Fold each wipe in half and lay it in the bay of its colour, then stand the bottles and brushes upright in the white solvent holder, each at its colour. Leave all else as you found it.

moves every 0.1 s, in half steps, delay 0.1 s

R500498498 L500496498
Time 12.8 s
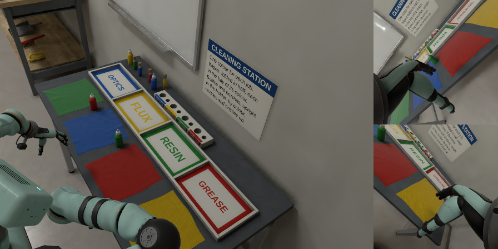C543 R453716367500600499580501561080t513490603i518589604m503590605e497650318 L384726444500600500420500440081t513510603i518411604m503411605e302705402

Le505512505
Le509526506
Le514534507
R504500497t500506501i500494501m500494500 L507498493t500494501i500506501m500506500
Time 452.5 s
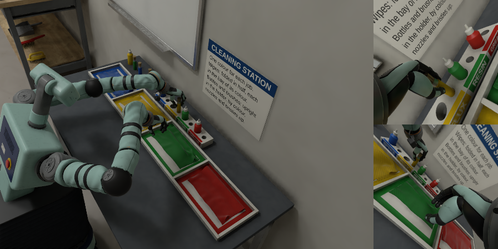C543 R484727476505600504580494559027t513519604i518559605m503559605e458695386 L505746547522598505405522477016t513476604i518448605m503447605e400722541

L494516499
L492516500
L492516500
L494512499
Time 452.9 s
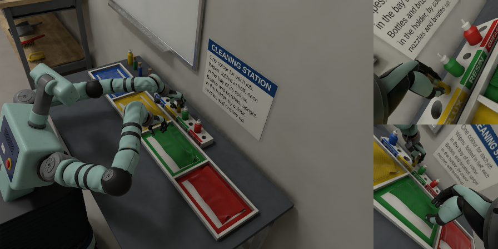C543 R484728476505600504580494559027t513519604i518559605m503559605e458695386 L505751547522598505405522477015t513476604i518448605m503447605e400725542

L494508499
L494504499
L494500499
hold
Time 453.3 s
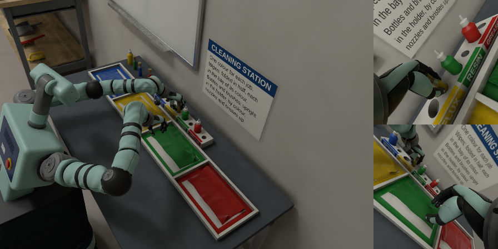C543 R484727476505600504580494559027t513519604i518559605m503559605e458695386 L505753547522598505405522477015t513476604i518448605m503447605e400727543

hold
Lt501489497i500507498m500503499
Lt500496499i500502499m500501500
Lt500501500i500499500m500499500
Lt500501500i500499500m500499500
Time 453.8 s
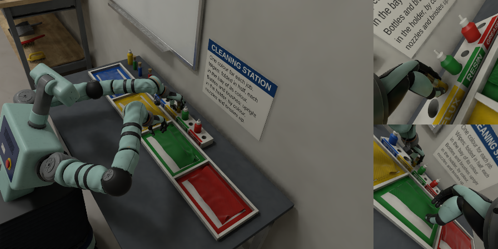C543 R484727476505600504580494559027t513519604i518559605m503559605e458695386 L505753547522598505405522477017t512477605i518447605m503447605e400727543

Lt500502500i500498500m500498500
Lt500502500i500498500m500497500
Lt500506500i500493500m500494500
Lt500510500i500489500m500489500
Li500490500
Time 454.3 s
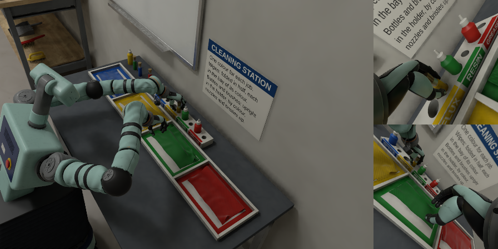C543 R484728476505600504580494559027t513519604i518559605m503559605e458695386 L505753547521598505405522477027t512481605i518441606m503441605e400727543

hold
hold
hold
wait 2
L494484499
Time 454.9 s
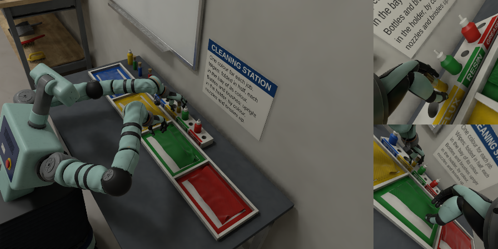C543 R484727476505600504580494559027t513519604i518559605m503559605e458695386 L505753547522598505405522477042t512488605i518433606m503434605e400727543

L494470499
L493458497
L491448498
L485440499502498498500
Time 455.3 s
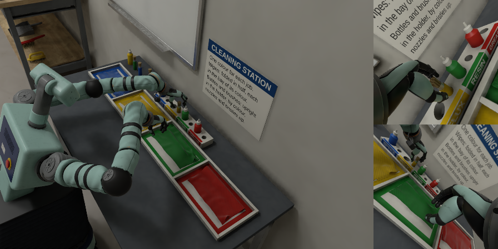C543 R484727476505600504580494559027t513519604i518559605m503559605e458695386 L505746547521598505405522477042t512488605i518433606m503434605e400724542

L476438503501494496500e489472518
L454448515500492498500
L435460531498492500500
L427474543498490502500
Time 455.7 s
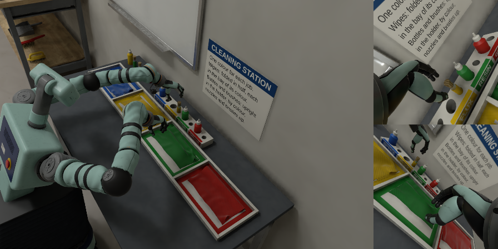C543 R484727476505600504580494559027t513519604i518559605m503559605e458694386 L498735549523597507407524473042t512488605i518433606m503434605e397718548

L426484549499490504500
L432488556499488504500
L435492562499488504500
L437496563498488502500
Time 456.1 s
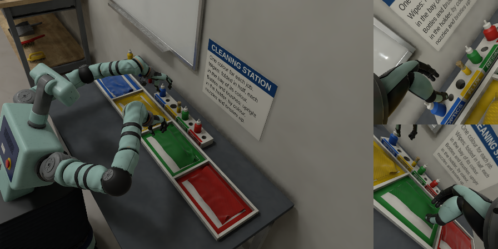C543 R484728476505600504580494559027t513519604i518559605m503559605e458695386 L484732561521597508409522465042t512488605i518433606m503434605e386719563

L438496565498486502500
L440496567498486502500
L442496569498486502500e454498534
L445498570498486502500
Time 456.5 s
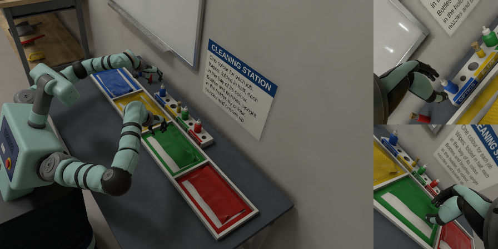C543 R484727476505600504580494559027t513519604i518559605m503559605e458695386 L471731575519598509413521456042t512488605i518433606m503434605e375721574

L447498570498486502500
L449498571500486502500
L451500573500488502500
L454502574498488502500
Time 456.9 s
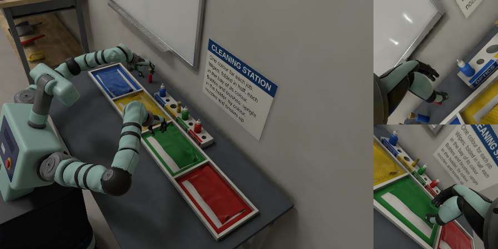C543 R484727476505600504580494559027t513519604i518559605m503559605e458695386 L459732591517598511418520447042t512488605i518433606m503434605e364720580

L456502576498486502500
L460504575500486502500
L462504577500488502500
L465504578500488502500
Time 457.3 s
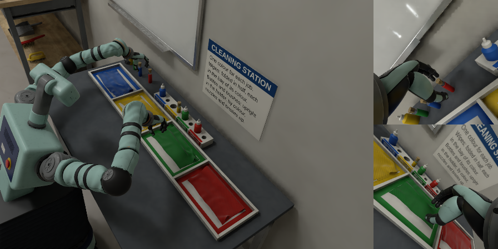C543 R484727477505600504580494559027t513519604i518559605m503559605e458695386 L450733608514598511423518439042t512488605i518433606m503434605e357721583

L467506578500486500500
L473510579500488500500
L481514579500490500500
L489524567500492500500
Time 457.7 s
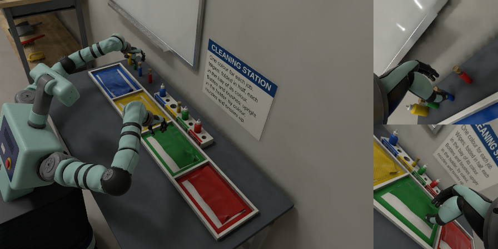C543 R484727477505600504580494559027t513519604i518559605m503559605e458695386 L444736627513599511429517432042t512488605i518433606m503434605e355722584

L494534550500494502500
L495544527
L498548509502500500500
L498542502
